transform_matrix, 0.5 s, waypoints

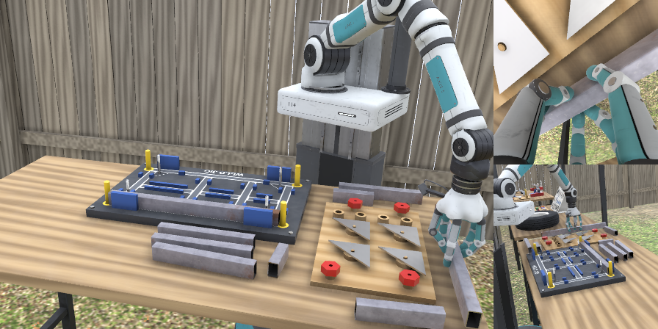R 351 513 28, 0 0 -100, -39 92 0, 21, tips 0 -17 145, 40 -19 154, 8 17 146, -8 17 145, -42 -18 156. Base. Camera 1429 698 597, -76 -55 -35, -59 81 2
matrix: -0.923 -0.385 -0.002 0.351 -0.385 0.923 0.004 0.513 0.000 0.004 -1.000 0.028; gripper: 0.021; thumb: 0.000 -0.017 0.145; index: 0.040 -0.019 0.154; middle: 0.008 0.017 0.146; ring: -0.008 0.017 0.145; little: -0.042 -0.018 0.156
base: 0.000 0.000 0.000

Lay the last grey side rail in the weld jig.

matrix: -0.960 -0.279 0.001 0.397 -0.279 0.960 0.002 0.445 -0.002 0.002 -1.000 0.094; gripper: 0.005; thumb: 0.000 0.010 0.124; index: 0.038 -0.005 0.153; middle: 0.000 -0.009 0.129; ring: 0.000 -0.009 0.129; little: -0.026 0.002 0.152
